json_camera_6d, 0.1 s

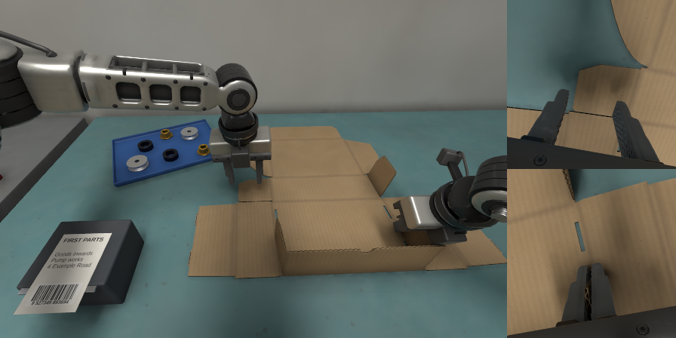R 292 111 459, -1 43 90, 100 0 2, 3. L -18 19 515, 5 68 73, 100 -5 -3, 50. Base. Head 12 42. Camera 408, 0 -74 -67
{"right": {"position": [0.292, 0.111, 0.459], "rotation": [-0.011, -0.905, 0.426, 1.000, -0.004, 0.016], "gripper": 0.003}, "left": {"position": [-0.018, 0.019, 0.515], "rotation": [-0.017, -0.730, 0.683, 0.998, -0.050, -0.028], "gripper": 0.050}, "base": [0.000, 0.000, 0.000], "head": [0.217, 0.734]}

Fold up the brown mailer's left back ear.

{"right": {"position": [0.293, 0.120, 0.463], "rotation": [-0.003, -0.899, 0.437, 1.000, -0.001, 0.006], "gripper": 0.005}, "left": {"position": [-0.018, 0.036, 0.544], "rotation": [-0.018, -0.694, 0.720, 0.998, -0.058, -0.031], "gripper": 0.050}, "base": [0.000, 0.000, 0.000], "head": [0.216, 0.734]}
